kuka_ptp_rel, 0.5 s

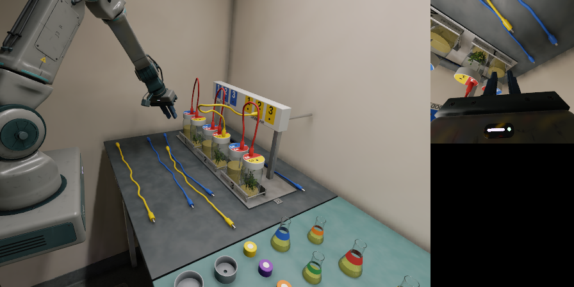R joints -36 32 5 109 -46 17 38, 529 350 149, 46 17 -87, -65 74 -20, 21. Torso joints 596. Base. Camera 231 -598 495, 44 79 -43, 89 -46 6

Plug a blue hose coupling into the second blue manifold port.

PTP_REL {A1 12.93, A2 9.34, A3 21.39, A4 -4.92, A5 5.57, A6 9.92, A7 -30.88}
